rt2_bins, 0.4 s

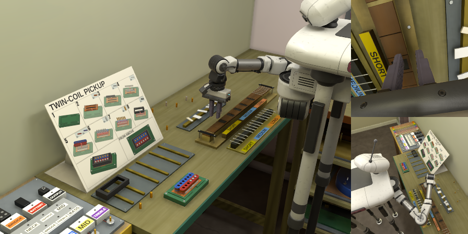R 579 -47 82, 0 1 -100, 100 0 0, 21. Base. Camera -175 1440 910, 48 -75 -45, -83 -55 3

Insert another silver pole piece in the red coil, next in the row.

0 152 56 127 128 128 128 206 128 128 128
